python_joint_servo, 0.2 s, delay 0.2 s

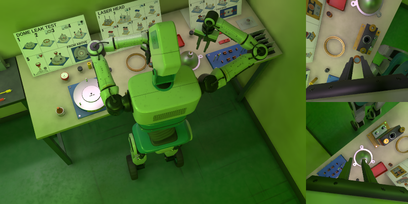R joints 127 75 -101 122 -68 107 89, 329 -333 1111, 0 -1 -100, 64 77 0, 35. L joints 97 8 -83 104 -81 96 42, 344 -30 1036, 0 0 -100, -81 -59 0, 27. Torso joints 397. Base. Camera -540 285 2506, 39 -16 -91, -28 -96 5
right.servo_j([2.224, 1.316, -1.754, 2.137, -1.187, 1.863, 1.554])
right.gripper.move(0.035)
left.servo_j([1.690, 0.147, -1.452, 1.811, -1.419, 1.678, 0.734])
left.gripper.move(0.027)
torso.move(0.397)
base.move(0.000, 0.000, 0.000)

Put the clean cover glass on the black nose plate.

right.servo_j([2.224, 1.314, -1.754, 2.136, -1.185, 1.862, 1.555])
left.servo_j([1.703, -0.101, -1.468, 1.567, -1.441, 1.654, 0.734])
left.gripper.move(0.022)
